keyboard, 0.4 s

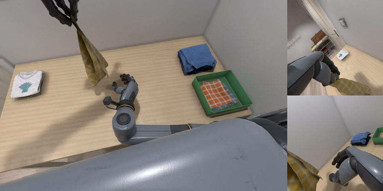R -106 477 317, -61 39 69, 75 -2 66, 26, tips 16 26 124, 25 68 125, 6 68 124, -14 68 121. L -222 245 400, 0 100 0, 100 0 4, 0, tips 15 -40 123, 23 -47 124, 6 -52 126, -13 -48 121. Base. Camera 666, 0 89 46, 100 0 0

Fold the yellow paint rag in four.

R> a22 f2 i2 e6 j1
